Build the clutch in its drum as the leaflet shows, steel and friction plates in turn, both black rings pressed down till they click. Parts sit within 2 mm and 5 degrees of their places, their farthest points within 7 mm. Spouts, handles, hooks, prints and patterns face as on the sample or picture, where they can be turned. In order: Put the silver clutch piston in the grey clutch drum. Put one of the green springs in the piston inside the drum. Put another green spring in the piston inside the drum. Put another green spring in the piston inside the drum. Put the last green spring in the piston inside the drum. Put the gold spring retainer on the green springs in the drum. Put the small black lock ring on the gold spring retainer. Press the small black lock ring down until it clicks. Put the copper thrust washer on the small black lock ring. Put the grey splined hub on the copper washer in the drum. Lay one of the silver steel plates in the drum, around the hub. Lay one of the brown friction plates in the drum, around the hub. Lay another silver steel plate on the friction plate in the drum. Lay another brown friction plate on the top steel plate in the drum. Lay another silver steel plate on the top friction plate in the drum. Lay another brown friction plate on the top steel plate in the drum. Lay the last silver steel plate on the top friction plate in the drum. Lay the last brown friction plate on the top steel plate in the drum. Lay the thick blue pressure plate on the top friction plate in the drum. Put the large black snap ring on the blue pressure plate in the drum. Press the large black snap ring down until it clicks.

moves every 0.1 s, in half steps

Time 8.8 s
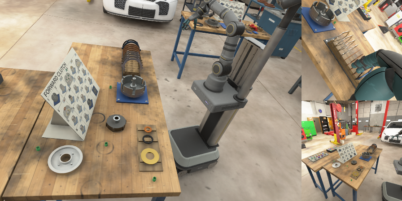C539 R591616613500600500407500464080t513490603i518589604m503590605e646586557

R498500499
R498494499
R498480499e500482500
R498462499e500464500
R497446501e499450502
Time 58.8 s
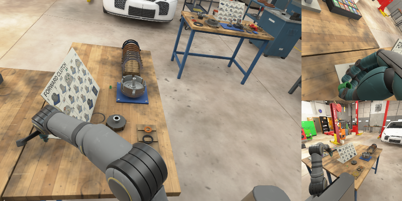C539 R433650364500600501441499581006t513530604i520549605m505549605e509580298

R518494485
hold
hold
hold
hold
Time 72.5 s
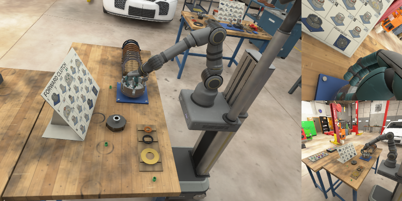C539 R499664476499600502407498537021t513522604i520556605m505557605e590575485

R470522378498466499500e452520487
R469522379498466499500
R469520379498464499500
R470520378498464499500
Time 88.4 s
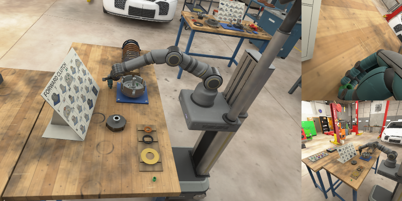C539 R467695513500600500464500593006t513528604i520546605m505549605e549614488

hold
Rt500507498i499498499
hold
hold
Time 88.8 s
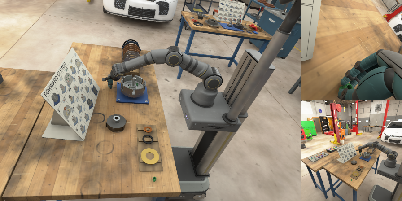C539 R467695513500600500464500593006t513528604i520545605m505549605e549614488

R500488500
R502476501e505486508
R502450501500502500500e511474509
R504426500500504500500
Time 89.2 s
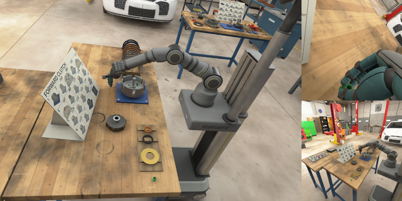C539 R467690513500600500464500593006t513528604i520545605m505549605e550612489

R512402500500512500500
R523388500500522500500
R534384502500532500500
R541386501500540500500t500508498m500493497
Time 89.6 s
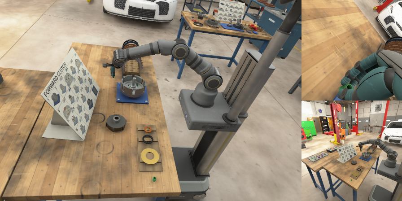C539 R471671513499600500478500597006t513528604i520545605m505549605e555603488

R546394502501542498500t500509497
R547406500499544497500t500510496i500497499m500492496
R547424500499544497500t500510497
R544440501500544500500
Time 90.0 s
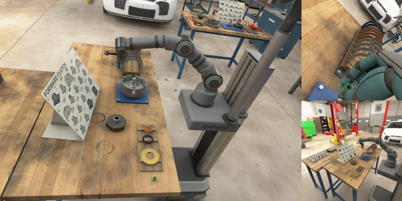C539 R479655512500600500504500600005t513528604i520544604m506549605e559597487

R544462501500544500500i499498499
R545480499500544500500
R546504502501544498500
R546522502501544498500t499509497i500499500m499493497
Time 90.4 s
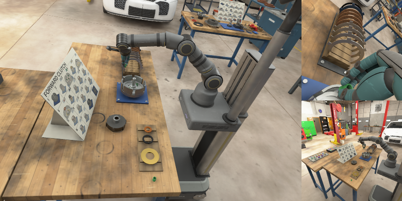C539 R487652512499600501531500595006t513528604i520545604m506549605e560596486

R546544502499544497500t499507498i500500501m499494497
R544558501498542499500
R537576501500534500500e492508509
R525588501500522500500i500499499
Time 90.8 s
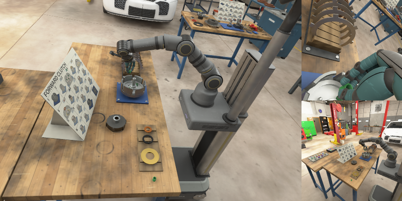C539 R495663512499600500553500585006t513528604i520545606m506549605e560596486

R513592501
R504586500498504499500
R502566501
R500546500
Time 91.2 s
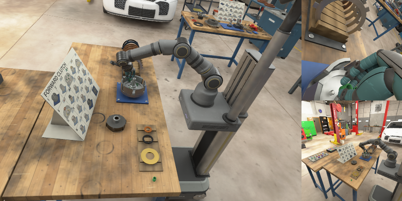C539 R496677512500600500556500583006t513528604i520545605m506549605e556601487

R500524500
R500510500
hold
hold
R498504503503500499500
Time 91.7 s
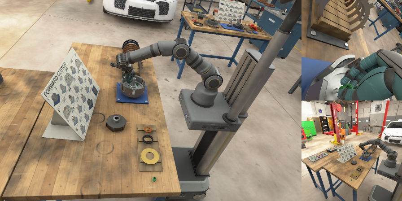C539 R496679512500600500555500583006t513528604i520545605m506549605e556602487

R497510505
R497518505503500499500
R500520504503500499500
R501522503
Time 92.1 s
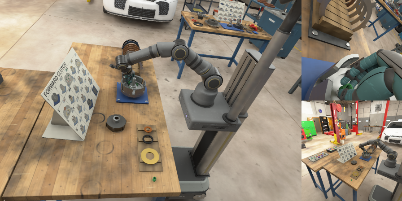C539 R495682513500600502556498583006t513528604i520545605m506549605e554604487

R502518501
hold
R502504501
hold
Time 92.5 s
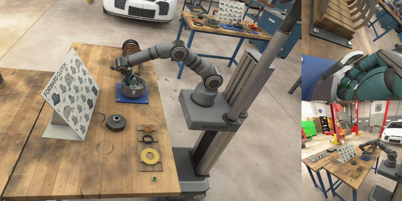C539 R496684513501600502555498583006t513528604i520545605m506549605e554605487

hold
hold
Rt499504499m500497499
R499498502t500501500m500499500
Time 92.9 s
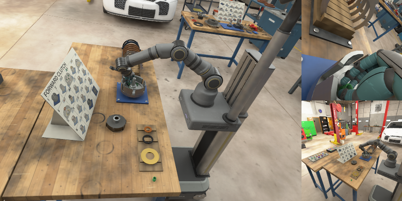C539 R496684513501600502556498583006t513528605i520545605m506549605e554605487

Rt500499500i500501500m500501500
Rt500498500i500502500m500502500
Rt500498500i500503500m500502500
Rt500497500i500504500m500503500
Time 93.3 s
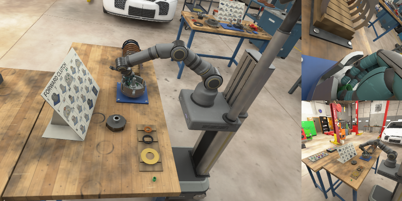C539 R495684513501600502556498583011t513525605i520547605m506551605e554605487

Rt500495500i500509501m500505500
Rt500497500
hold
Ri500503500
hold
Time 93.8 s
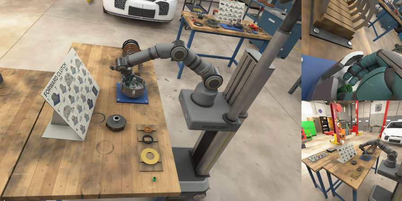C539 R495684513501600502556498583021t513522605i520556605m506556605e554605487

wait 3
R500494500
R500484500
R500464500
R500442500
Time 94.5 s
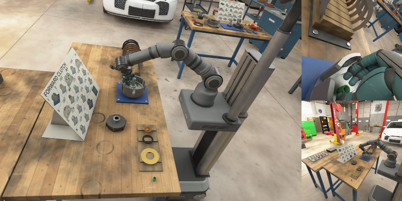C539 R495682513501600502555498583021t513522605i520556605m506556605e554604487

R500418500
R500396500
R506398482500492500500
R515418448500480500500
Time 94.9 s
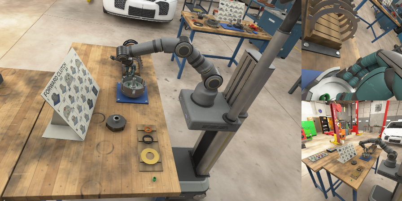C539 R496665512500600502555498584021t513522605i520556605m506556605e559597486

R525454415500468500500
R531484393499460497500e547454472
R535504386499456497500e544462473
R535512383498456499500
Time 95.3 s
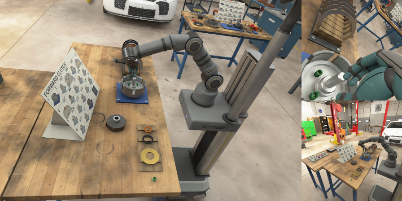C539 R500660495500600502535498594021t513522605i520556605m506556605e567589481

R535516383500456500500
R535516383500456500500
R535516383498454499500
R534514385498454499500
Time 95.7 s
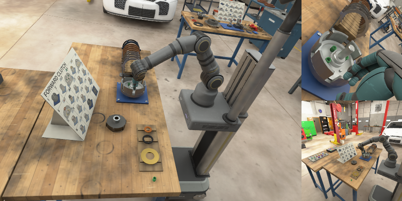C539 R506663474500600502507498600021t513522605i520556605m506556605e573585475

R535514386498456499500
R535514386498456499500
R535514383498456499500
R535514383498456499500
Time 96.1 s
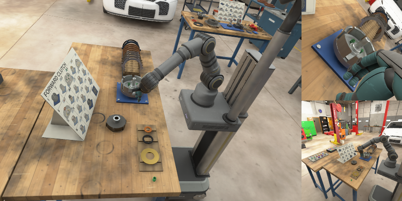C539 R512666453500600502480498598021t513522605i520556605m506556605e576584469

R535516383498456499500
R534516385498456499500
R534514385498454499500e499516467
R534514385498454499500
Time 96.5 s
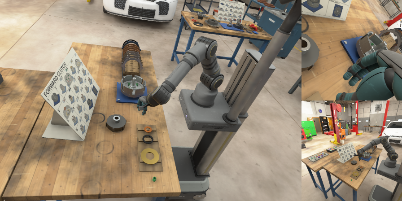C539 R518669432500600501453499588021t513522605i520556605m506556605e577586463

R534514385500456500500
R534514385500456500500
R534514385498456499500
R535514386498454499500
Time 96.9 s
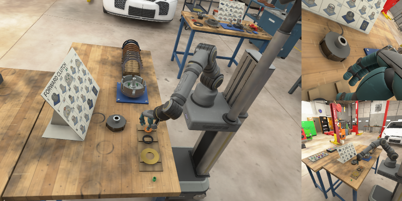C539 R524671410500600502431499572021t513522605i520556605m506556605e577590455

R535516386498454499500
R534516385497456501500
R534514385497456501500
R534514385498456499500
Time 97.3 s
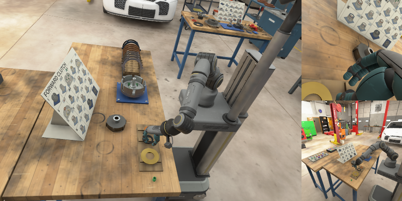C539 R530674389500600501414500551021t513522605i520556605m506556605e578597447

R534514385498454499500
R534516385498454499500
R531530397497460501500
R524550417497468501500e507566457
